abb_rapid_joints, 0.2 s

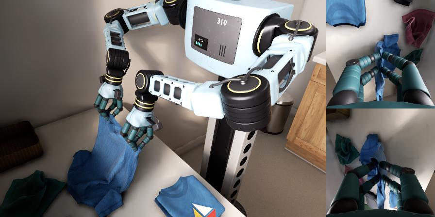R joints 59 59 -81 124 -128 78 68, 428 -195 214, 28 0 -96, -96 0 -28, 0, tips 19 -11 130, 19 5 127, -19 6 128, -19 -7 129. L joints 80 19 -102 106 -120 78 93, 429 2 213, 28 0 -96, 96 0 28, 0, tips 20 9 128, 19 -7 128, -19 -9 129, -19 7 128. Torso joints 840. Base. Camera 728 520 759, -51 -65 -56, -79 61 3
T_ROB_R: MoveAbsJ [59.4,58.9,-81.3,124.5,-128.3,78.0,68.2], vmax, fine, tool0;
T_ROB_R: g_MoveTo 0.0;
T_ROB_R: Set_thumb [18.7,-10.6,129.6];
T_ROB_R: Set_index [18.6,5.1,127.2];
T_ROB_R: Set_middle [-18.6,6.1,128.3];
T_ROB_R: Set_ring [-18.6,-7.0,128.7];
T_ROB_L: MoveAbsJ [80.1,18.8,-102.5,105.7,-120.5,78.1,93.0], vmax, fine, tool0;
T_ROB_L: g_MoveTo 0.0;
T_ROB_L: Set_thumb [19.5,9.1,128.5];
T_ROB_L: Set_index [18.6,-6.8,128.1];
T_ROB_L: Set_middle [-18.6,-8.9,128.6];
T_ROB_L: Set_ring [-18.6,7.0,128.3];
Set_torso [840.5];
Set_base [0.0,0.0,0.0];

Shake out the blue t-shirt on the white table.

T_ROB_R: MoveAbsJ [55.7,59.7,-83.6,125.6,-131.5,75.9,70.2], vmax, fine, tool0;
T_ROB_R: Set_thumb [18.6,8.6,119.5];
T_ROB_R: Set_index [18.6,-18.3,112.4];
T_ROB_R: Set_middle [-18.6,-19.6,111.3];
T_ROB_R: Set_ring [-18.6,19.2,111.4];
T_ROB_L: MoveAbsJ [77.1,18.3,-104.6,106.8,-122.6,77.3,95.6], vmax, fine, tool0;
T_ROB_L: Set_thumb [18.6,-7.6,119.6];
T_ROB_L: Set_index [18.6,18.2,112.4];
T_ROB_L: Set_middle [-18.6,17.6,111.7];
T_ROB_L: Set_ring [-18.6,-18.6,111.5];
Set_base [-0.1,-0.1,0.0];
